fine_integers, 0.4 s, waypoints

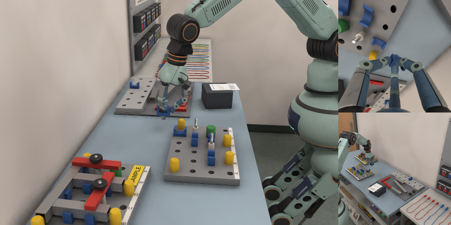R 540 303 972, 19 0 -98, 98 0 19, 5, tips 0 -17 146, 7 4 146, -6 4 146. Base. Camera 425 1221 1370, 11 -91 -41, -99 -12 0
53998,30293,97219,21179,21240,1984,528,0,-1727,14646,704,378,14607,-556,365,14632,0,0,0

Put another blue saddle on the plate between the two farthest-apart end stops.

49533,38328,94719,21111,21078,2367,0,0,-1209,14428,97,16,14299,1,-29,14303,0,-9,0
